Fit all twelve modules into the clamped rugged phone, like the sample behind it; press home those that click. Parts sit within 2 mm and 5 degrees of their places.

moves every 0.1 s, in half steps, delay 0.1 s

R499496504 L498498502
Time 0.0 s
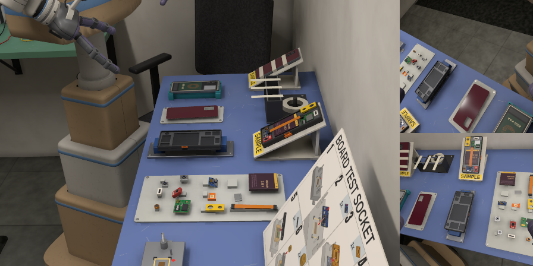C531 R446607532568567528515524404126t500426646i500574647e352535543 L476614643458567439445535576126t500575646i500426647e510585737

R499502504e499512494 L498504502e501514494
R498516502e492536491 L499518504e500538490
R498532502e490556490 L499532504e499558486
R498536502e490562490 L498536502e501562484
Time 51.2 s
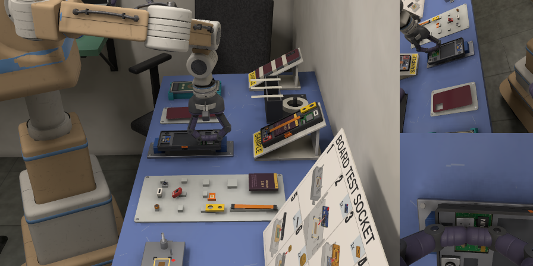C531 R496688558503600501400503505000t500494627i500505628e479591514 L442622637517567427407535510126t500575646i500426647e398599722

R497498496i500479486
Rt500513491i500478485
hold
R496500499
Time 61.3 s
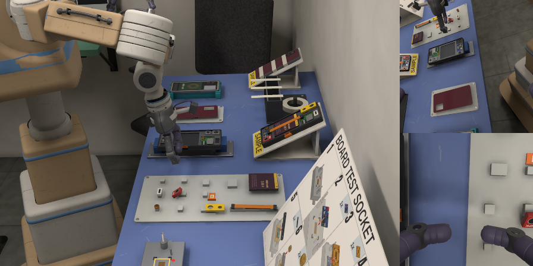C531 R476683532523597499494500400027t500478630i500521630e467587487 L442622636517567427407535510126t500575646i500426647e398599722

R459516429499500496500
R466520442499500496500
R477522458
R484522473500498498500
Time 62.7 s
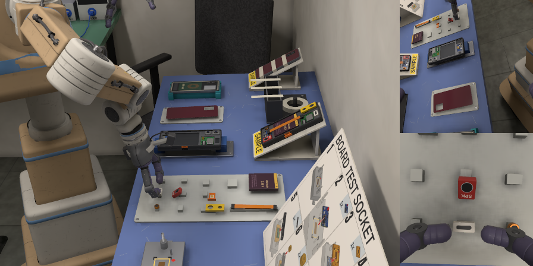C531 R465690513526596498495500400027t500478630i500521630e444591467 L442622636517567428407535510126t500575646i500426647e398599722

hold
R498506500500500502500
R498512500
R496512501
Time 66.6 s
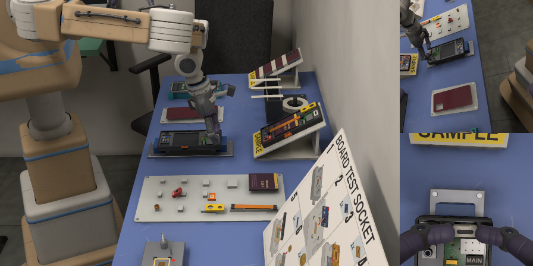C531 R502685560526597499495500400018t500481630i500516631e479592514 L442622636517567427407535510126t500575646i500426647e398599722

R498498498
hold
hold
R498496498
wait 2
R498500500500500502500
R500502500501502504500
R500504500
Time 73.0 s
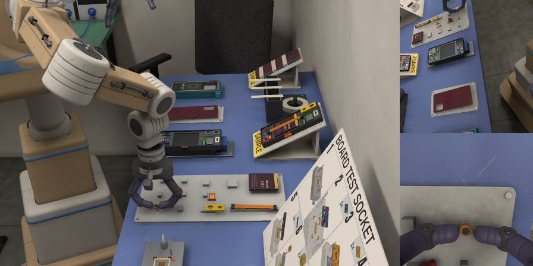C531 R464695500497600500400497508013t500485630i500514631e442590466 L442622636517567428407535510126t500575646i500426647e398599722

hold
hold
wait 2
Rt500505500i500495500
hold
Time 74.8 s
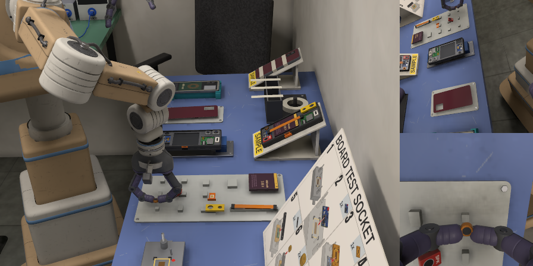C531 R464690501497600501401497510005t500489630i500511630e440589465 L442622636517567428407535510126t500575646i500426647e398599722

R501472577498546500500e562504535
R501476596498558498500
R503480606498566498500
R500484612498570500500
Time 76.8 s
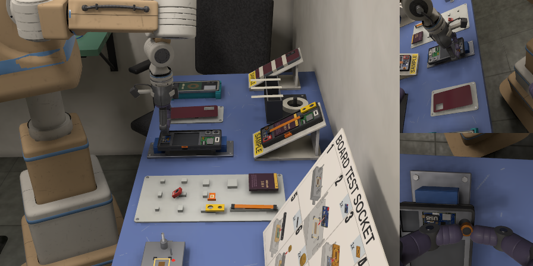C531 R467686573500600500505500600005t500489630i500511630e481590529 L442622637517567427407535510126t500575646i500426647e398599722

R499498496
hold
R497498496
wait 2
R498500498503502495500
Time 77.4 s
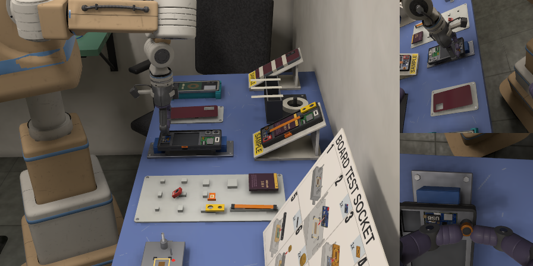C531 R467686573500600500505500600005t500489630i500511630e481590529 L442622637517567427407535510126t500575646i500426647e398599722

R497502496507502493500
R495504497
R496504499502500498500
R498502498
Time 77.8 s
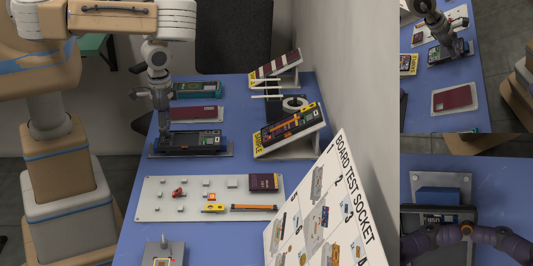C531 R467687572503600502506497600005t500489630i500511630e481591527 L442622636517567427407535510126t500575646i500426647e398599722

R500500498
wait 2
Rt500503498i500494497
Rt500501499i500498499
Rt500499500i500501500
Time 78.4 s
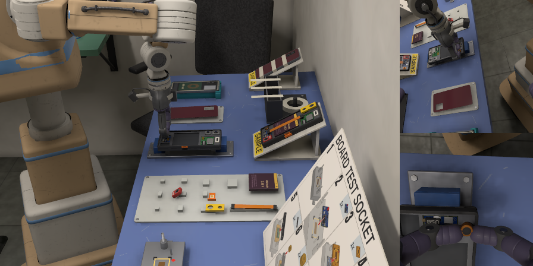C531 R467687572503600502506497600006t500489630i500511630e481592527 L442622637517567427407535510126t500575646i500426647e398599722

Rt500497500i500503500
Rt500495500i500505500
Rt500493500i500507500
Rt500495500
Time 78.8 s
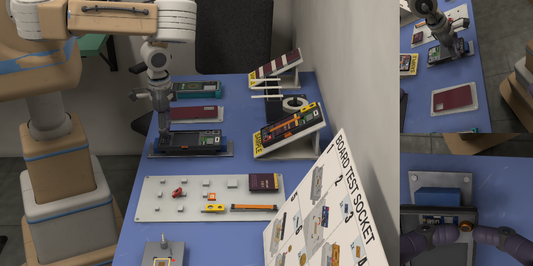C531 R467687572503600502506497600013t500484630i500514630e481592527 L442622637517567427407535510126t500575646i500426647e398599722

Rt500498500
Ri500501500
hold
hold
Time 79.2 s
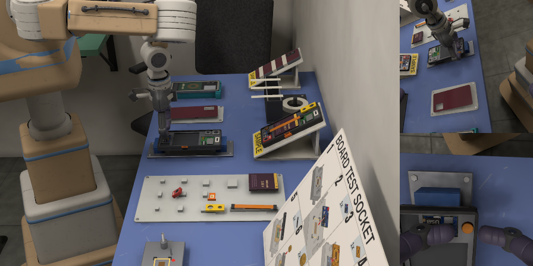C531 R467687572503600502506497600021t500481630i500519630e481592527 L442622637517567427407535510126t500575646i500426647e398599722

R498490500
R498482498
R498480488499500496500
R500482471499500494500
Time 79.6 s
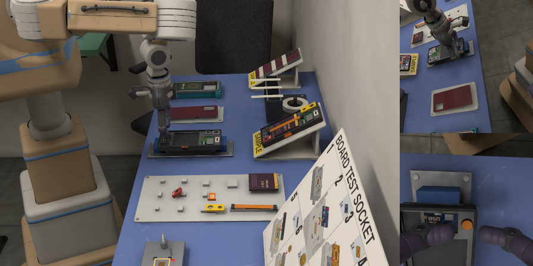C531 R467685572504600502506497600021t500481630i500519630e481591527 L442622637517567427407535510126t500575646i500426647e398599722

R502484451500500490500
R505486432499500486500
R507490413498500482500
R507494401498502478500e483496426
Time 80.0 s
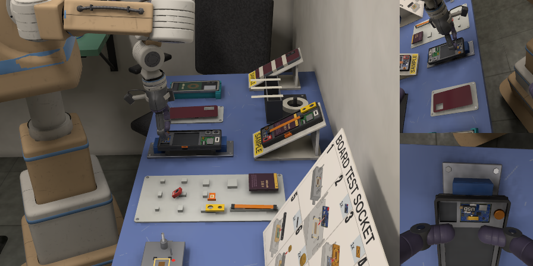C531 R468682561512599502505497600021t500481630i500519630e481589520 L442622637517567427407535510126t500575646i500426647e398599722

R508498394497502476500
R509502392497500476500
R509506392495500476500
R506510399498500478500
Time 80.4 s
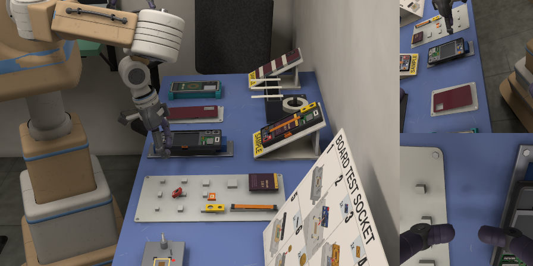C531 R471683538528596501505498600021t500481630i500519630e475589500 L442622636517567427407535510126t500575646i500426647e398599722

R505514411498500480500
R504516420498502482500
R505520432499500484500
R508518445499500486500
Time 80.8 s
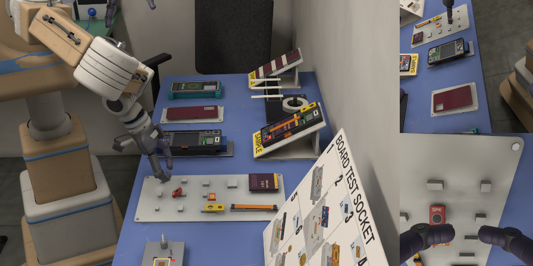C531 R472687520541591499506499600021t500481630i500519630e453593474 L442622636517567427407535510126t500575646i500426647e398599722

R507518464498500490500
R506520480501498494500
R503512493501498496500
hold
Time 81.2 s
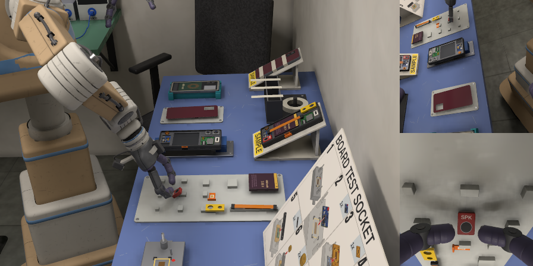C531 R474691512546589497506500600021t500481630i500519630e440592466 L442622636517567427407535510126t500575646i500426647e398599722

hold
hold
hold
R498498502
R501502504
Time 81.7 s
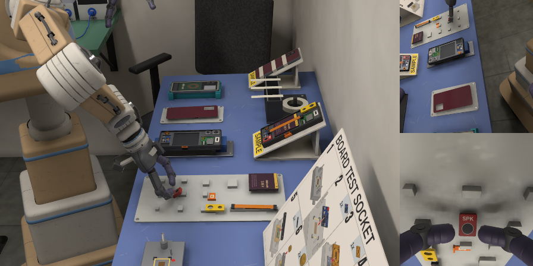C531 R474691512546589498506500600021t500481630i500519630e440592465 L442622636517567428407535510126t500575646i500426647e398599722

R503506505500500502500
R505508505
R507508503498500502500
R502506500
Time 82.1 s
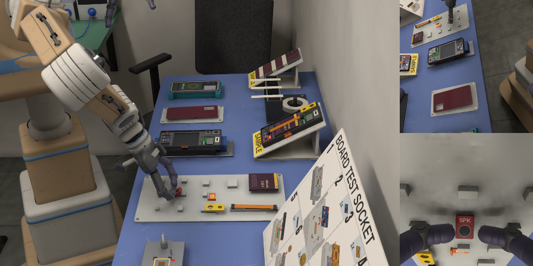C531 R475693513546589498506499600021t500481630i500519630e442593466 L442622636517567428407535510126t500575646i500426647e398599722

hold
hold
hold
hold
hold
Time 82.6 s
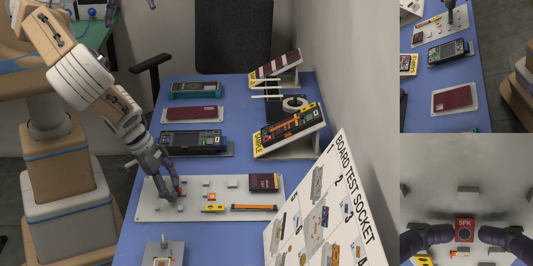C531 R476694513545589497506500600021t500481630i500519630e443594467 L442622636517567428407535510126t500575646i500426647e398599722

R496496503
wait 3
Rt500505500i500495500
R498498500
hold
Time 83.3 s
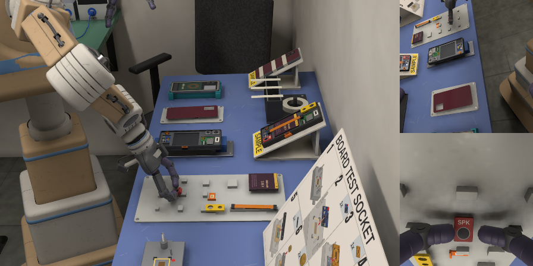C531 R475694513545589497506500600019t500482630i500518630e443594467 L442622636517567427407535510126t500575646i500426647e398599722

Rt500503500i500495500
Rt500499499i500498499
Rt500501498i500495497
Rt500503497i500492495
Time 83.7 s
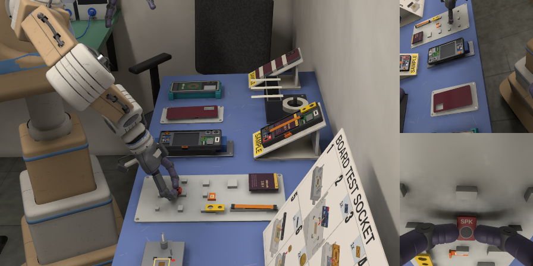C531 R476694513545589497506500600013t500485630i500514631e443594467 L442622636517567427407535510126t500575646i500426647e398599722

Rt500504497i500493496
R492492502t500506498i500493497
R486484501
R484478503498496500500
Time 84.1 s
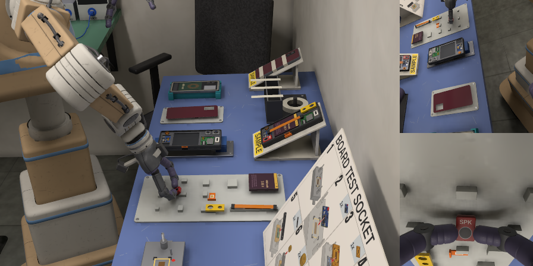C531 R475693513545589497506500600013t500484630i500514630e443594467 L442622636517567427407535510126t500575646i500426647e398599722

R489474508494490501500t500505497i500492496
R495474515488476502500
R494476522482462504500
R493478528475448507500
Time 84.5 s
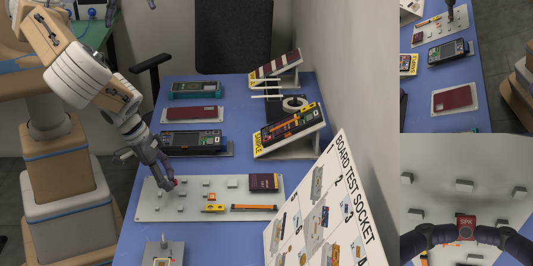C531 R473688516544590498493506600013t500485630i500514631e442592467 L442622636517567428407535510126t500575646i500426647e398599722

R491480535469436508500
R491484538465426509500
R493486544463416509500
R493488546462408512500
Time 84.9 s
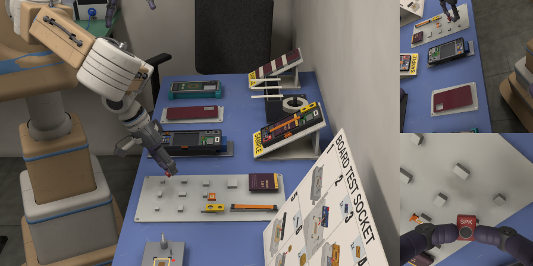C531 R472685523540592499446525581013t500485630i500514631e454594475 L442622636517567428407535510126t500575646i500426647e398599722

R490490551460402512500e585492597
R490492553462398512500e575476601
R490492553464396511500e560468598
R490492553465398511500e543476585
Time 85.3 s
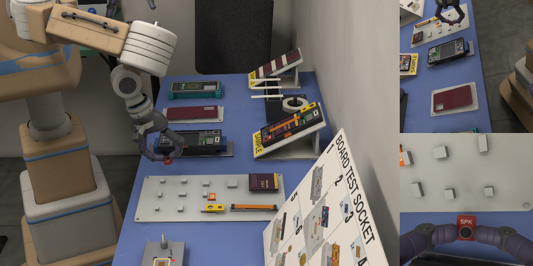C531 R470683534533595499407532516013t500485630i500514631e470593493 L442622636517567428407535510126t500575646i500426647e399599722

R490494553467398511500e531486573
R488496551470400512500e523492563
R487500549474404511500e518492558
R491500545480412510500e512482549
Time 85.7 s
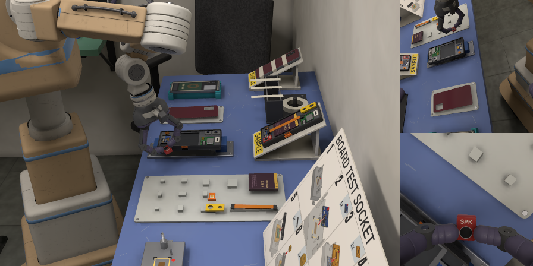C531 R469683545526597498421520442013t500485630i500514631e478589509 L442622636517567427407535510126t500575646i500426647e398599722

R492500540482418510500e509484543
R493500534485428507500e508494529
R494502532489438506500e505498524
R493504526491446506500e500502520
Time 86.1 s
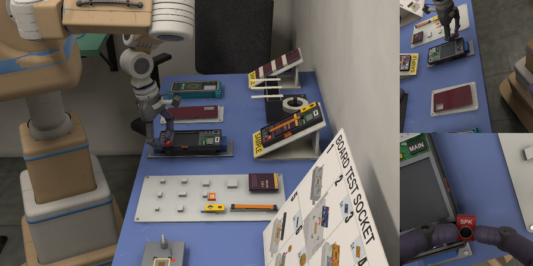C531 R467683553520598499465506407013t500485630i500514631e481586519 L442622637517567427407535510126t500575646i500426647e398599722

R494504520493458504500e503504516
R494504513496470503500
R498504509498482502500
R498504502498492500500
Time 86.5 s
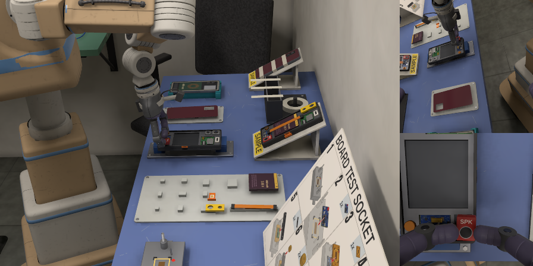C531 R467685557518598499492501400013t500485630i500514631e481587523 L442622637517567427407535510126t500575646i500426647e398599722

hold
hold
hold
hold
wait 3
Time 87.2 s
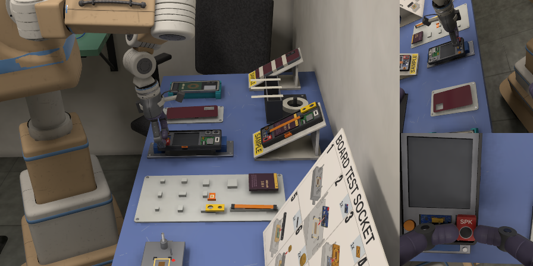C531 R467685558518598499494500400013t500485630i500514631e481588523 L442622636517567427407535510126t500575646i500426647e398599722

R496500501503498505500
R494502501504498509500
R496502501
R498502500502500502500
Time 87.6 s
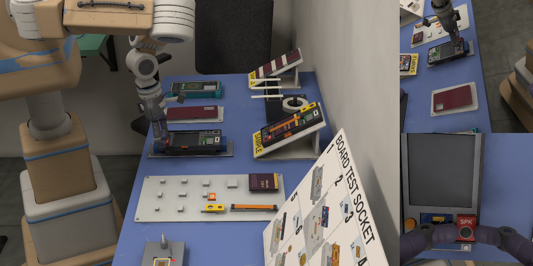C531 R466686558514599500495501400013t500485630i500514631e481588520 L442622636517567427407535510126t500575646i500426647e398599722

R498502500
hold
hold
R498498498
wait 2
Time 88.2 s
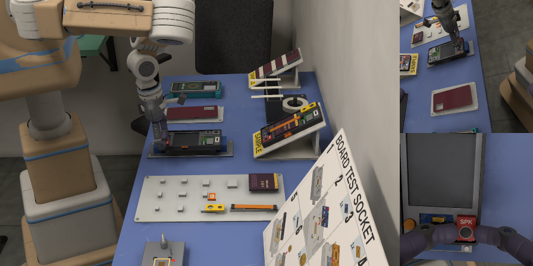C531 R466687558513599501495502400013t500485630i500514631e481589519 L442622636517567427407535510126t500575646i500426647e398599722

Rt500503498i500496498
Rt500500501i500499500
Rt500498500i500502500
Rt500496500i500504500
hold
Rt500498500
